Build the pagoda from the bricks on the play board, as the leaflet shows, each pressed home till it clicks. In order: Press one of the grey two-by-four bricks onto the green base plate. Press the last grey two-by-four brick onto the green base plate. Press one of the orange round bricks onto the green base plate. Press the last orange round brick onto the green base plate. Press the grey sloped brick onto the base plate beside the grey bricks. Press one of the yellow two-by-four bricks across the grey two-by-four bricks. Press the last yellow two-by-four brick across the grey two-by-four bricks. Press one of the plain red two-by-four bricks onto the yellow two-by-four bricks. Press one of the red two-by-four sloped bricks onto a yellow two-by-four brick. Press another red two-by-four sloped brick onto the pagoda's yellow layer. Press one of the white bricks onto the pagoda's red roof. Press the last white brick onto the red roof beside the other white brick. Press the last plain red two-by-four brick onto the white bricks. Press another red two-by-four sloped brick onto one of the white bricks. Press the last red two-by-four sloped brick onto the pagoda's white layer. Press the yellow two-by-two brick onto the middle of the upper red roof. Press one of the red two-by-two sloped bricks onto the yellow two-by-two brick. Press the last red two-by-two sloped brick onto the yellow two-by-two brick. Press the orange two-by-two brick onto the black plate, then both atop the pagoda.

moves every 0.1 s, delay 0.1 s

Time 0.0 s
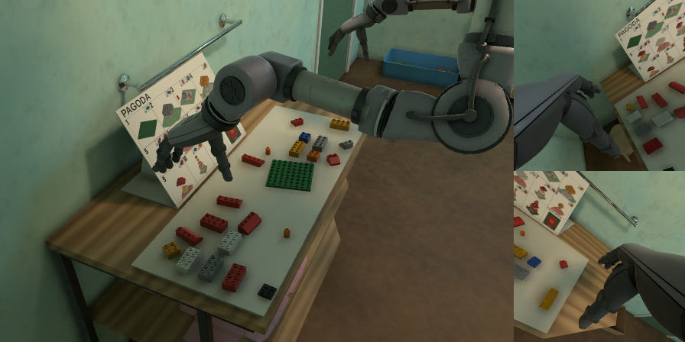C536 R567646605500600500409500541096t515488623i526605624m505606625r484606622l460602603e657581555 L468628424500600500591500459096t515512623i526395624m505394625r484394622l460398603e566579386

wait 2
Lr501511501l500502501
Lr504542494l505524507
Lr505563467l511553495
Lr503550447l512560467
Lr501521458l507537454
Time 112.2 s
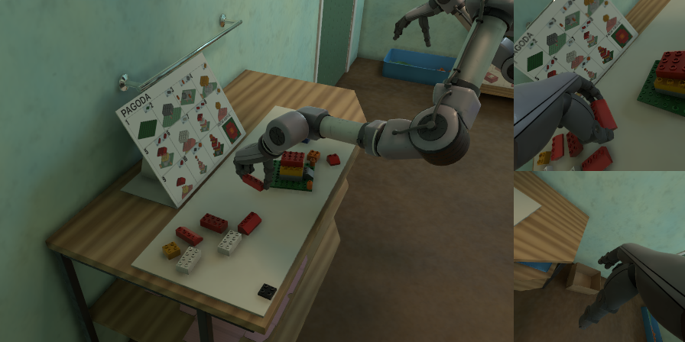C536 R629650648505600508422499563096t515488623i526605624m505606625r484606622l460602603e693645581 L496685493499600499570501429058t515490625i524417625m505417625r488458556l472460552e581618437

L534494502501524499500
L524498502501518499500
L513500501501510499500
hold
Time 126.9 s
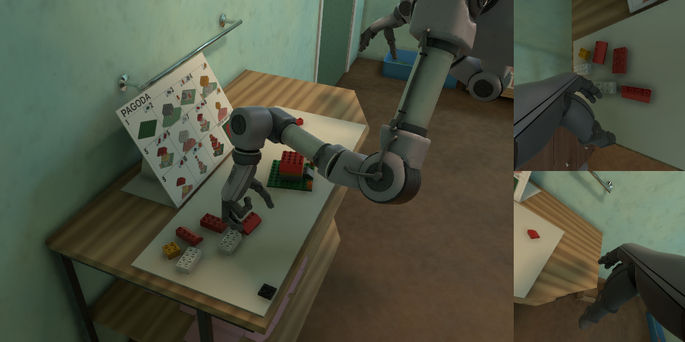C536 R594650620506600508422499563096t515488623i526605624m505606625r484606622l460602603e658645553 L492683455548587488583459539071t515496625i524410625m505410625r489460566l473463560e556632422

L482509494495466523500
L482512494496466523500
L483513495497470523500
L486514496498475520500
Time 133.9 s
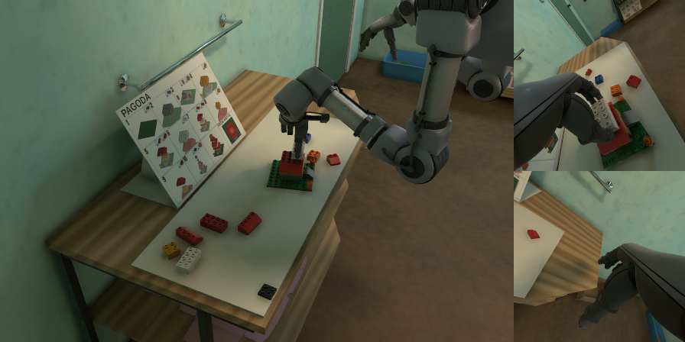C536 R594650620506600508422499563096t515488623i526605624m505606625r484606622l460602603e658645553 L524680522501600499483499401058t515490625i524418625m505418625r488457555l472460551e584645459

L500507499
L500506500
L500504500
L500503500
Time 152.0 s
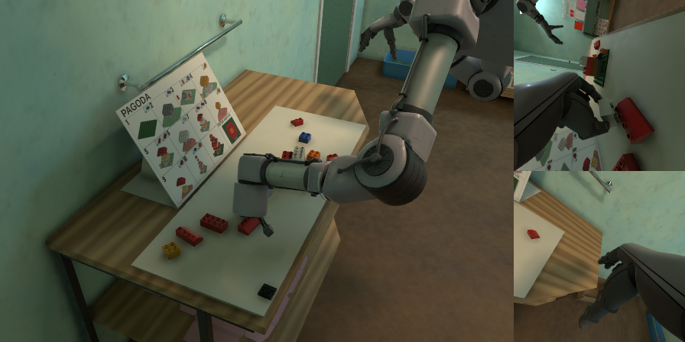C536 R594650620505600508422499563096t515488623i526605624m505606625r484606622l460602603e658645553 L489693478456577546439512422015t514474624i522434625m505456567r489459559l473462554e549613402

L502478505491494489500m500500497r500499498l500499498
L503482509485490483500
L503484513482486478500m500499498r500499499l500499499
L502486514480483473500
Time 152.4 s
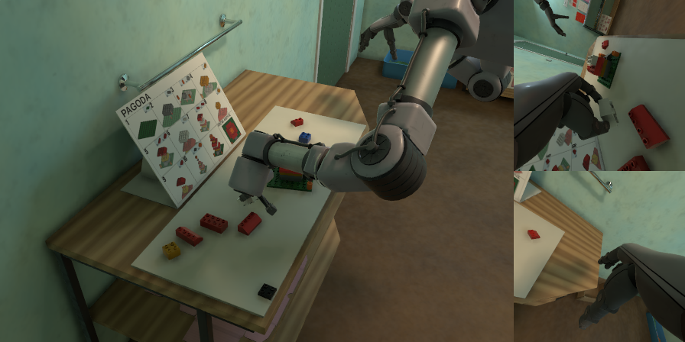C536 R594650620505600508422499563096t515488623i526605624m505606625r484606622l460602603e658645553 L490685480464587533447510416015t514474624i522434626m505456564r488458557l473461552e546607398

L501491513481481470500
L501498512483481469500
L501504512484482467500
L501509511487483467500
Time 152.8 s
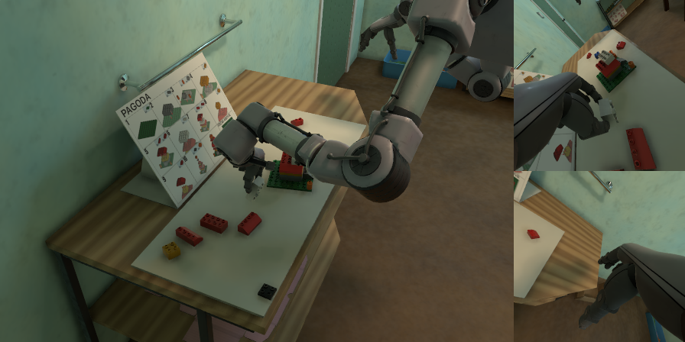C536 R594650620506600508422499563096t515488623i526605624m505606625r484606622l460602603e657645553 L492682484499600503473503404015t514474624i522434626m505455563r488457556l472461551e545619411

L501513511489482465500
L502516510491482465500
L502517509493483466500
L501518508496486471500
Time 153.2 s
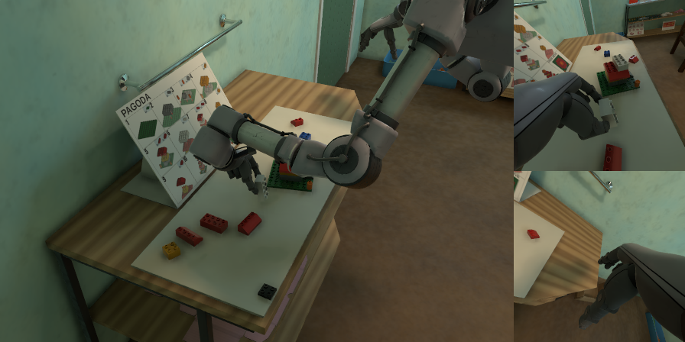C536 R594650620506599508422499563096t515488623i526605624m505606625r484606622l460602603e657645553 L494687488547588494498494400015t514474624i522434626m505455563r488457556l472461551e538628431

L501519506498489477500
L501518504499492485500
L501514501499495492500
L501508500
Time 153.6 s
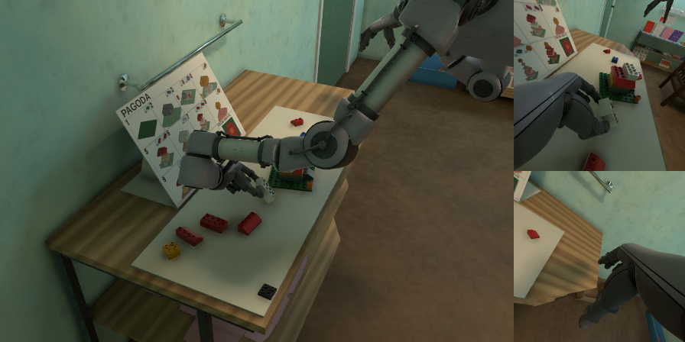C536 R594650621506600508422499563096t515488623i526605624m505606625r484606622l460602603e657645553 L496693491575566502512489401015t514474624i522434626m505455563r488457556l472461551e531628446

L500503499500500500500
hold
hold
Lt504487497i499513496l500499499
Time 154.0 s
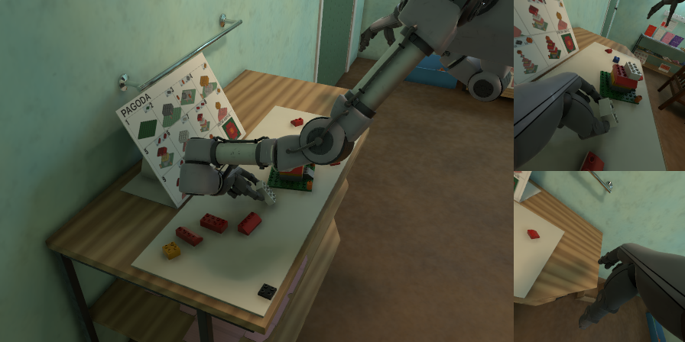C536 R594650620506600508422499563096t515488623i526605624m505606625r484606622l460602603e658645553 L496695491577564503513489401015t514474624i522434626m505455563r488457556l472461551e530628448

L500501500
L500503500
L500504500
L500503500
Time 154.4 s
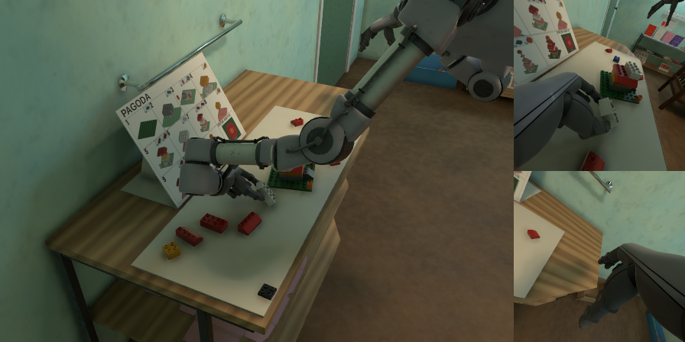C536 R594650620506600508422499563096t515488623i526605624m505606625r484606622l460602603e658645553 L496696490577564503513489401015t516475624i522434625m505455563r488457556l472460551e530628449

L500502500
hold
hold
hold
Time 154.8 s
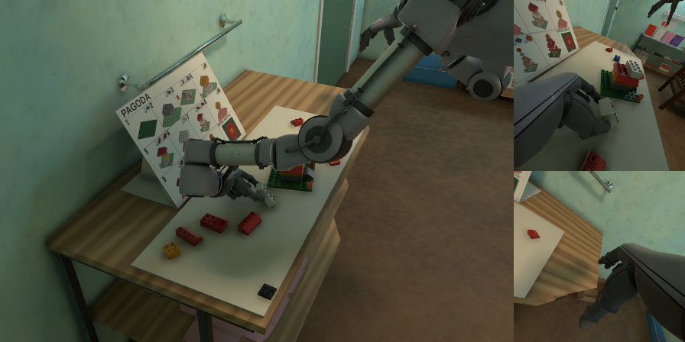C536 R594650620506600508422499563096t515488623i526605624m505606625r484606622l460602603e658645553 L496697491577564503513489401015t516475624i522434625m505455563r488457556l472460551e529628450

L501501500t501493499i500506499
L501501500499500500500t499500500i500501500
Lt500501500i500499500
hold
L498498500t501501500i500499500
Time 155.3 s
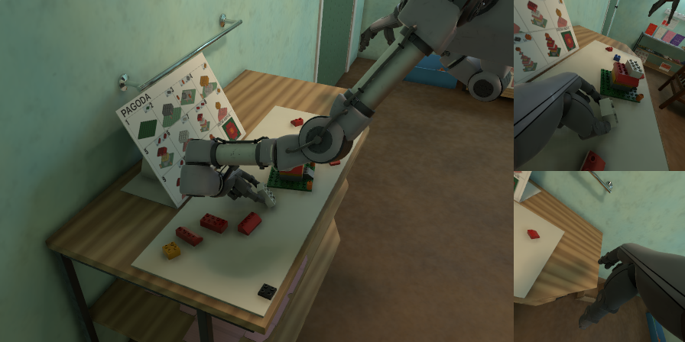C536 R594650620506600508422499563096t515488623i526605624m505606625r484606622l460602603e658645553 L496697491577564502513488402018t515476624i522432626m505455563r488457556l472460551e530628450

L497495500i500499500
L493491500t500505500i500495500m500500501
L491487500t500508500i501492500m500501505r500502505l500501504
L488482500t499509500i501491500m500500506r500503506
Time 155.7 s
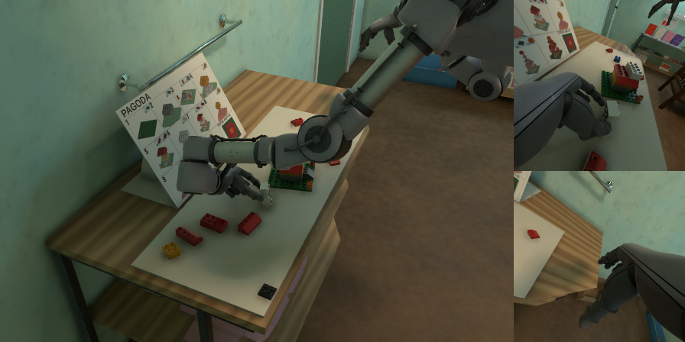C536 R594650620506600508422499563096t515488623i526605624m505606625r484606622l460602603e658645553 L494694490577564502513488402022t516479624i523429626m505455563r488458556l472460551e529627449

L487480500m500500506r500502506l500501504
L486479499m500500506r500500505l500501504
L487481500i500499500m500501505l500501504
L490486500r500500503l500501504
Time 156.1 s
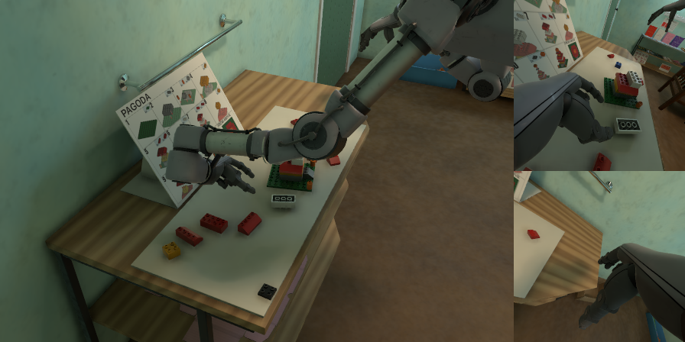C536 R594650620505600508422499563096t515488623i526605624m505606625r484606622l460602603e658645553 L489686490576565502513488402033t515487624i523421626m505456572r489460564l473461556e526625448

L494491500
L497495500m500500501
hold
hold
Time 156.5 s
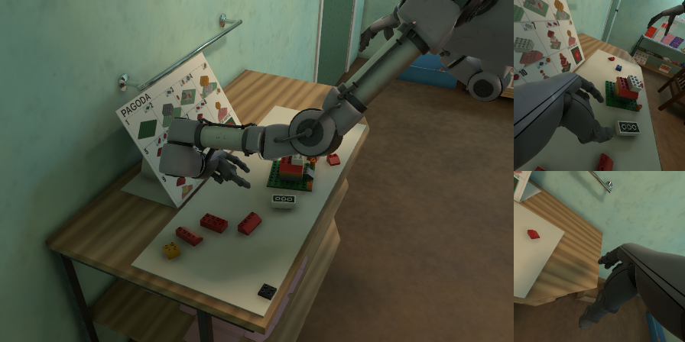C536 R594650620506600508422499563096t515488623i526605624m505606625r484606622l460602603e658645553 L486683490576564502513488402033t515487624i523421626m505457574r489460566l473462559e524623448

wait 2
L504497500500507506500t500503500i500496500
L509495500501514513500t500506500i501493500
L515495499503522521500t500509500i501490500
L518497498505527526500t500511500i501490500
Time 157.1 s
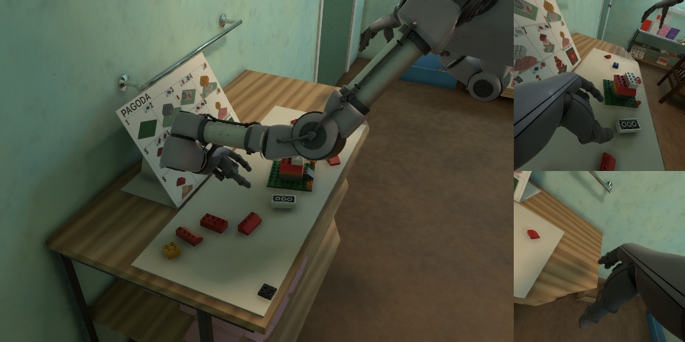C536 R594650620505600508422499563096t515488623i526605624m505606625r484606622l460602603e658645553 L488682490570571495504489401038t515490624i524418626m505457574r489460566l473462560e527625446

L520499497509530528500i501493500
L521500496512532527500
L521501495515532526500
L520502494518531524500
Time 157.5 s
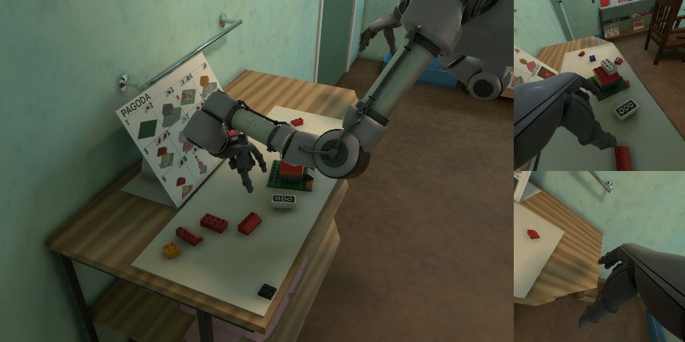C536 R594650620505600508422499563096t515488623i526605624m505606625r484606622l460602603e658645554 L494682489532593483466495406053t515500624i525408626m505457574r489460566l473462560e538630436

L519503493520531522500
L519504492522531520500
L518505492526532517500
L517507491528532514500
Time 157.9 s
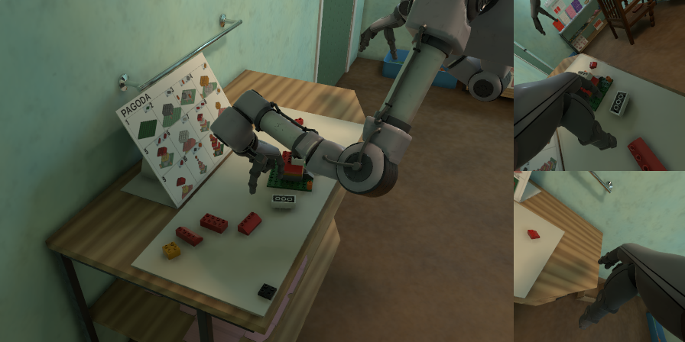C536 R594650620505600508422499563096t515488623i526605624m505606625r484606622l460602603e658645554 L501683487496600504429500430054t515501624i525407626m505457574r489460566l473462560e547628422

L515508490529531511500
L514510491529530508500
L511511493526527504500
L509512494523524502500
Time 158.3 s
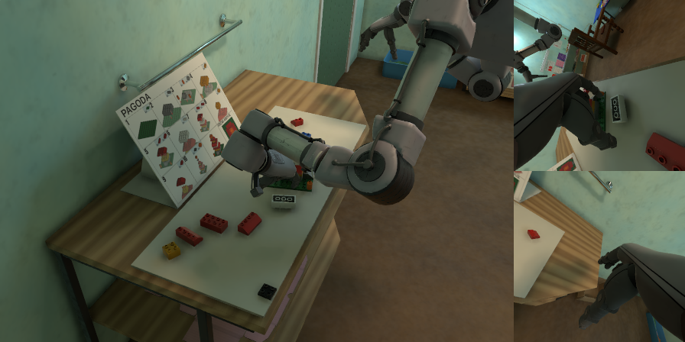C536 R594650620505600508422499563096t515488623i526605624m505606625r484606622l460602603e658645554 L508686485490588547405506470054t515501624i525407626m505457574r489460566l473462560e548620410

L507513496518519500500
L505513497512513499500
L502508499506506499500
L501503500502502500500
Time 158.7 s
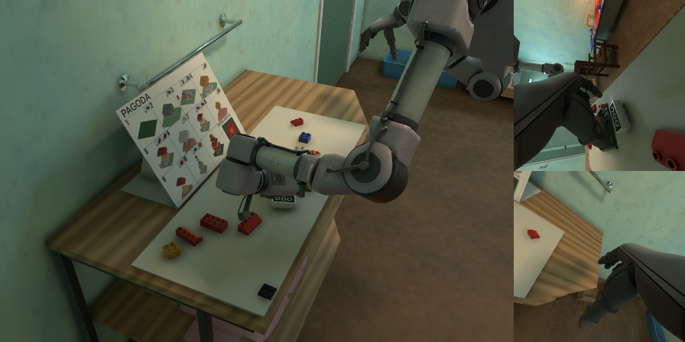C536 R594650620506600508422499563096t515488623i526605624m505606625r484606622l460602603e658645553 L511691484506572569400509498054t515501624i525407626m505457574r489460566l473462560e547624416

hold
L500500500
hold
hold
hold
